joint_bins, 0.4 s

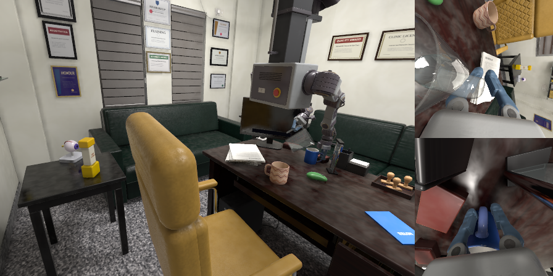R joints 77 -18 8 47 14 -29 -131, 420 -66 62, 0 -1 -100, -64 -76 0, 25. L joints 102 -4 12 82 -29 -67 -77, 269 70 234, -78 -22 -59, -62 44 65, 4. Torso joints 630. Base. Camera -847 -809 578, 44 84 -32, 89 -45 4

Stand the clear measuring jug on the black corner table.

135 128 130 137 128 130 129 119 160 115 106 181 119 192 85 1 128 128 128 128
